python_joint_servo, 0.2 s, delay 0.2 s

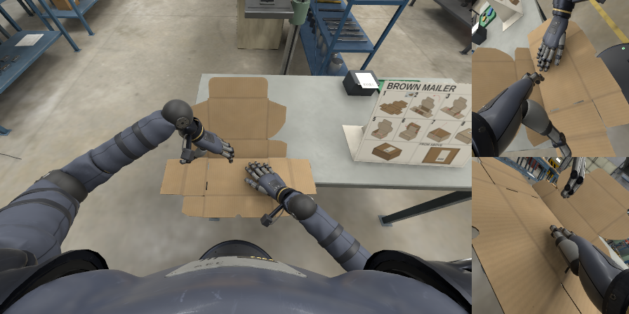R joints -13 29 -32 117 6 -42 14, 378 -97 767, 18 10 -98, 84 50 21, 30, tips 56 104 74, 27 144 97, 4 154 101, -18 146 97, -40 123 85. L joints 43 34 -56 110 61 -87 -17, 430 101 895, -7 30 -95, -20 93 31, 96, tips 18 33 111, 21 -130 107, 4 -131 108, -13 -132 104, -31 -123 86. Torso joints 744. Base. Head 0 59. Camera 116 0 1440, 52 0 -85, 0 -100 0
right.servo_j([-0.223, 0.510, -0.566, 2.051, 0.099, -0.731, 0.246])
right.gripper.move(0.030)
right.move_thumb(0.056, 0.104, 0.074)
right.move_index(0.027, 0.144, 0.097)
right.move_middle(0.004, 0.154, 0.101)
right.move_ring(-0.018, 0.146, 0.097)
right.move_little(-0.040, 0.123, 0.085)
left.servo_j([0.752, 0.590, -0.973, 1.919, 1.067, -1.516, -0.305])
left.gripper.move(0.096)
left.move_thumb(0.018, 0.033, 0.111)
left.move_index(0.021, -0.130, 0.107)
left.move_middle(0.004, -0.131, 0.108)
left.move_ring(-0.013, -0.132, 0.104)
left.move_little(-0.031, -0.123, 0.086)
torso.move(0.744)
base.move(0.000, 0.000, 0.000)
head.move(0.001, 1.023)

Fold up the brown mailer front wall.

right.servo_j([-0.193, 0.506, -0.582, 2.030, 0.130, -0.803, 0.241])
right.gripper.move(0.015)
right.move_thumb(0.056, 0.104, 0.075)
right.move_middle(0.005, 0.131, 0.121)
right.move_ring(-0.018, 0.145, 0.097)
left.servo_j([0.719, 0.587, -0.990, 1.894, 1.030, -1.474, -0.311])
left.move_thumb(0.015, 0.037, 0.107)
left.move_ring(-0.013, -0.131, 0.104)
left.move_little(-0.031, -0.125, 0.083)
head.move(0.000, 1.023)
